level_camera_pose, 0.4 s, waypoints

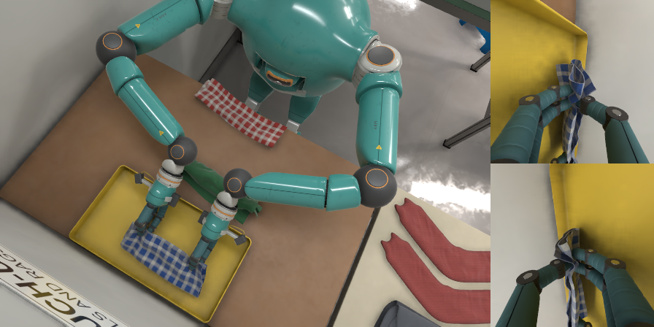R -208 818 86, -44 47 -76, 25 88 40, 0, tips 0 -6 142, 12 6 144, -12 7 144. L -73 815 8, -44 46 -77, -24 -89 -40, 0, tips 0 8 143, 12 -6 144, -12 -5 144. Base. Camera 1669, 6 95 32, 100 -7 0
R448704272456547424525588540000t500500500i500500500m500500500 L482704252456546423476411460000t500500500i500500500m500500500 B500500500

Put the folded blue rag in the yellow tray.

R448705272456547424525588540000t500517490i500486493m500485493 Lt500480489i500513493m500513493
